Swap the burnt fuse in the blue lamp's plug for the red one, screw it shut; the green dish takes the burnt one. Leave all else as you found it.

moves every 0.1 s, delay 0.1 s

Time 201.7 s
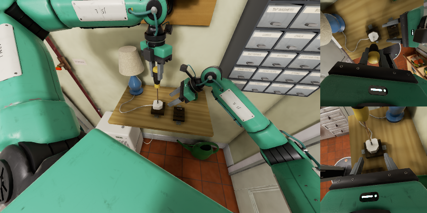C548 R512597346432572512517500599063e608598279 L497566347500600500586500450028e404512340

L501499499500445500500
L502499499500445499500e502489494
L501498498500445500500
L501499499500445500500e504488493
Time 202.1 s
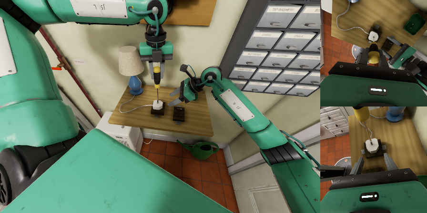C548 R512598346432572512517500598063e608598279 L497566347500600499598500520028e405508338

L501498499501445500500
L501499499500445500500e504486492
L501498499500445500500
L501499499500445499500e505485491
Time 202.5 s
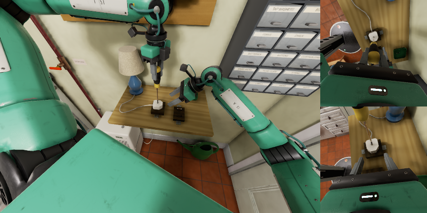C548 R512597346432572512517500599063e608598279 L497566348500600499542501591028e406500333

L501499499501444500500
L500499499500444500500
L500498499500445500500e506487491
L500498500500445500500e503496497
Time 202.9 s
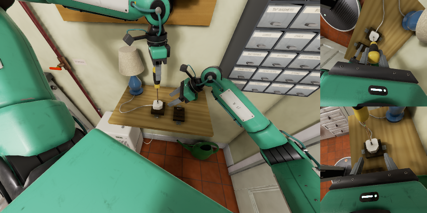C548 R512598346432572512517500599063e608598279 L497566348500600500460500592028e408493328

L500499500500445500500e502500501
L499499499500444500500e501501502
L499499499500444500500e500502502
L500499498500445500500e500502502
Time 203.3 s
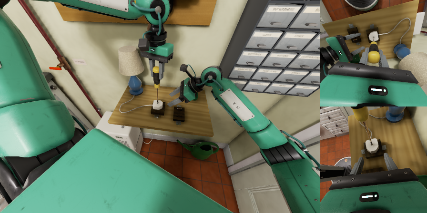C548 R512597346432572512517500598063e608598279 L497566348500600500405500532028e408493327

L500498498500445500500e502499500
L500498499500449500500e500501502
L500499499500468500500e500504504
L500499499500488500500
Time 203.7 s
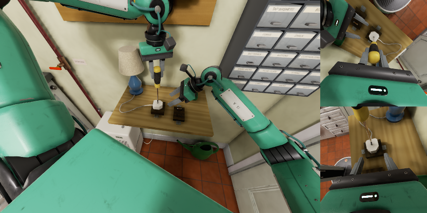C548 R512597346432572512517500598063e608598279 L497565348500600500407500464028e408493328

hold
hold
L500503498500497500500
L500507498500498500500
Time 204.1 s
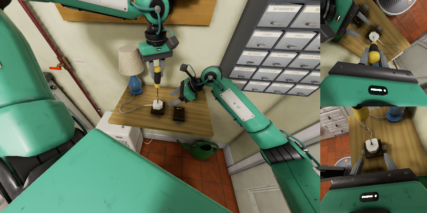C548 R512597346432572512517500598063e608598279 L497566348500600500408500460028e408493328

L500505498500519500500
L501502499500543500500e497516514
L501502499500554500500
L501502499500556500500e497520516
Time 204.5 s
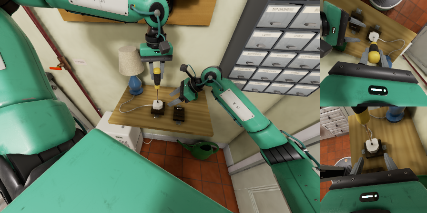C548 R512597346432572512517500598063e608598279 L497567348500600500400500510028e407498332

L501502498500556500500
L501502498500556500500
L501502498500556500500e499518512
L500502498500557500500
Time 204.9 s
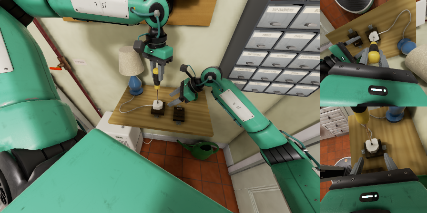C548 R512598346432572512517500598063e608598279 L497567348500600500440500580028e406505337

L500502498500557500500e499517511
L500502497500556500500
L500502498500556500500e500514509
L500502498500556500500
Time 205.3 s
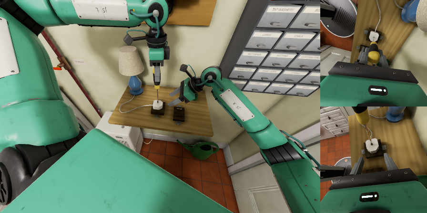C548 R512597346432572512517500598063e608598279 L497567348500600500520500598028e405511340

L500502498500556500500e500515509
L499502498500556500500
L499502498500557500500
L499502498500556500500e499503501
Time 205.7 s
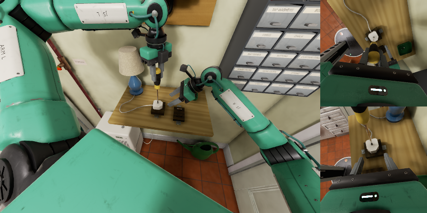C548 R512598346432572512517500598063e608598279 L497567347500600500586500550028e404515342

L500502498501556501500
L500502499501556501500
L499502500500556501500e500502501
L499502500500556500500
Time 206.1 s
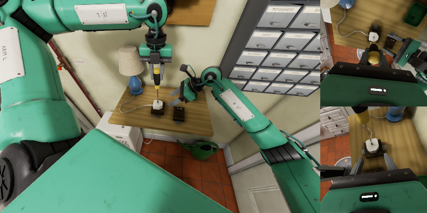C548 R513597346432572512517500598063e608598279 L497567347500600500598500480028e405516343

L499502499500557500500e500500500
L500502499501553500500
L500498499500531500500
L501495499500503500500
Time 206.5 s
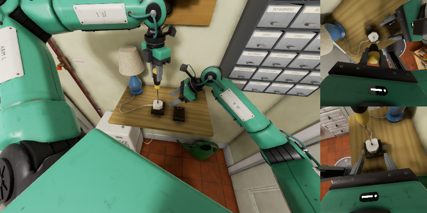C548 R512597346432572512517500598063e608598279 L497567348500600500555500417028e404516342

L501494499500475500500
L501496497500455500500
L501498497500446500500e502488495
L501498498500445500500
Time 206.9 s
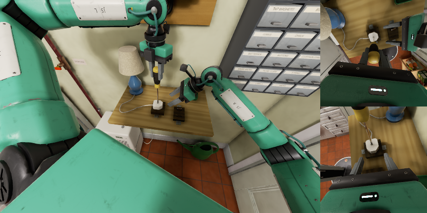C548 R512597346432572512517500599063e608598279 L497566347500600500587500450028e404512340

L501499499500445500500
L501499499500445500500e503488494
L501498498500445499500e502495497
L501498499500445499500
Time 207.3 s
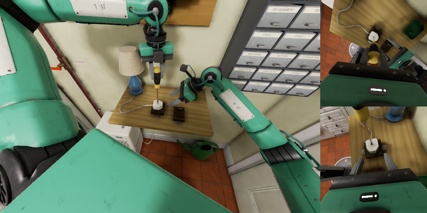C548 R512598346432572512517500598063e608598279 L497566347500600500591500541028e405506337

L501499499500445500500e504489494
L501498499500445500500
L501498499500445500500e505486492
L501498499500444500500
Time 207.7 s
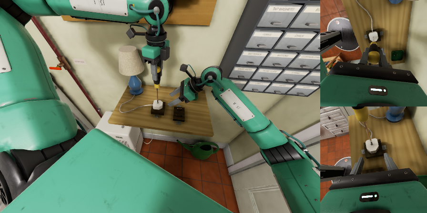C548 R512597346432572512517500599063e608598279 L497566348500600500531500595028e406501333

L500499499500445500500
L500499500501445500500e506484490
L500499499500444500500
L500498499500445499500e504493495
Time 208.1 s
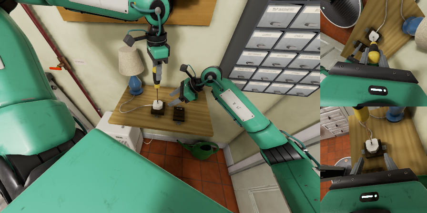C548 R512598346432572512517500599063e608598279 L497566348500600500459500591028e408495329

L500498499500445500500e502498499
L499499499500445500500e502500501
L500499499500445500500e502498500
L500499499500445500500e501502502
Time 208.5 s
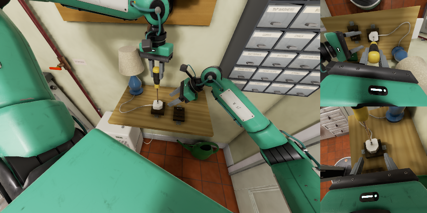C548 R512598346432572512517500598063e608598279 L497566348500600500405500532028e408493327

L500499499500445500500e501501501
L499499498500448500500e501501502
L500498498500468500500
L500499498500489500500
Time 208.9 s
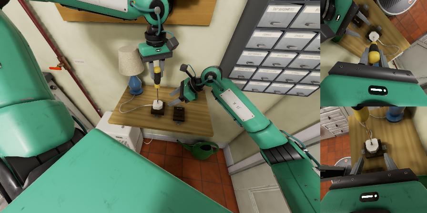C548 R512597346432572512517500598063e608598279 L497566348500600500410500456028e408493327

L500499499500498500500
hold
hold
L501502498500497500500
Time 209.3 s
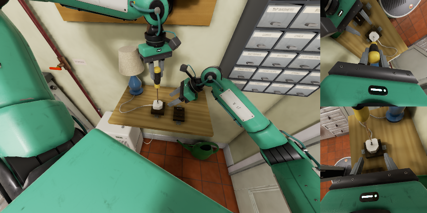C548 R512598346432572512517500598063e608598279 L497566348500600500412500453028e408492327

L501506498500498500500
L501505498500519500500e500510510
L501502499500543500500e497518515
L501502499500554500500
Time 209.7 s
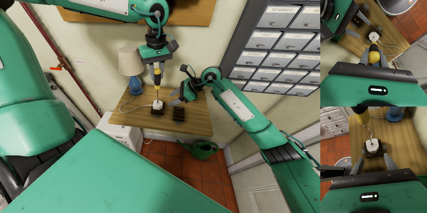C548 R512598346432572512517500598063e608598279 L497567348500600500402500479028e407496330

L501502499500556500500e497520515
L501502498500556500500
L501502498500556500500
L501502498500556500500e499517512
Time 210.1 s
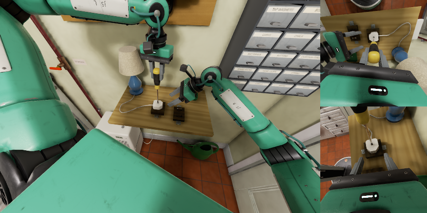C548 R512598346432572512517500598063e608598279 L497567348500600500413500549028e406501334

L500502498500557500500
L500502498500556500500e499517511
L500502497500556500500
L500502498500557500500e500515510
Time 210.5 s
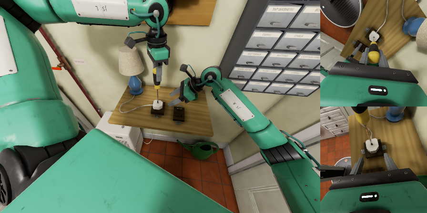C548 R512597346432572512517500598063e608598279 L498567348500600500489500599028e405508339

L500502498500556500500
L500502498500556500500e501515509
L500502498501556500500
L499502498500556500500
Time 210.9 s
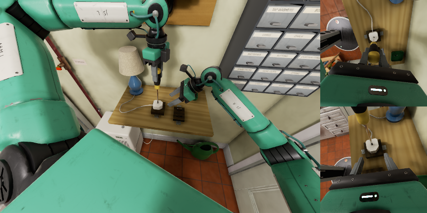C548 R512598346432572512517500598063e608598279 L497567348500600500566500575028e405514342

L499502498500556500500
L499502498500556500500e500504502
L500502499500556500500
L500502499500556501500e501500501
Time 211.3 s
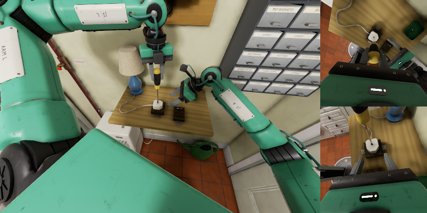C548 R513597346432572512517500598063e608598279 L497567347500600500600500501028e404516343

L500502499500556500500
L499502499501556500500e499501500
L500502499500552500500
L500498499500530500500e501499500
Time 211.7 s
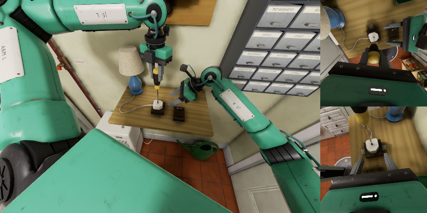C548 R513597346432572512517500598063e608598279 L497567348500600500576500435028e404515342

L501495499500504500500
L501494498500476500500
L501496497500455500500
L501497498500446500500e501488494
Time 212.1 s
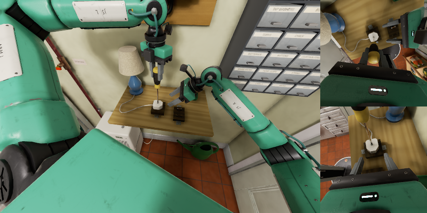C548 R512597346432572512517500599063e608598279 L497566347500600500587500450028e404512340

L501498499500445500500
L501499499500445499500e502489494
L501499498500445500500
L501499498500445500500e503493497
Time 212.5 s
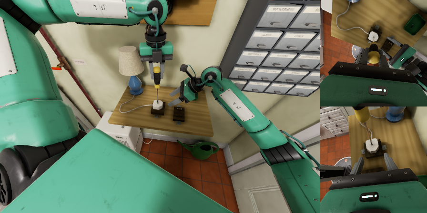C548 R513597346432572512517500598063e608598279 L497566347500600500595500531028e405506337

L501498499500444500500
L501499500500444499500e503490494
L501498499500445500500
L501498499500445500500e505486492
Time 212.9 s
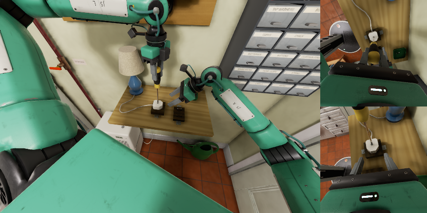C548 R512597346432572512517500598063e608598279 L497566348500600500550500587028e405503335

L501498499501445500500
L500499499500445500500
L500499499500445500500e506484489
L500498499500445500500e506487492
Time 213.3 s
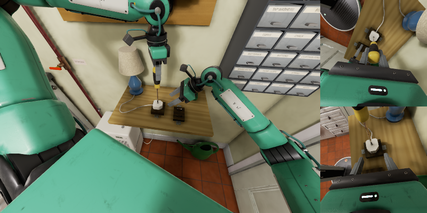C548 R512597346432572512517500599063e608598279 L497566348500600500460500591028e408494329

L500498500500444500500e504494496
L500499499500444500500e502499500
L499499499500445500500e502499500
L499499499500445500500e501499500
